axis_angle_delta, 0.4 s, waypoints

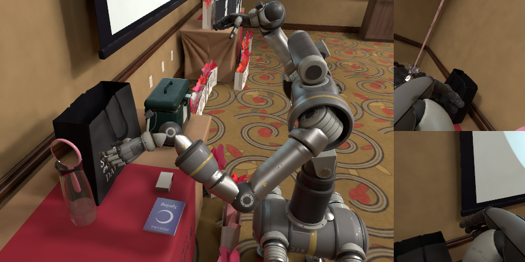R 493 -131 1385, 63 48 -61, 73 -64 25, 81, tips 13 -10 103, 18 89 104, 3 90 105, -11 90 102, -24 88 86. L 779 378 1129, 93 -15 -33, -17 -98 -5, 44, tips 13 -11 104, 17 -67 106, 3 -68 105, -10 -68 102, -23 -70 91. Camera 373 1035 1669, 16 -82 -54, -98 -19 1

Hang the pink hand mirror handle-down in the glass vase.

done
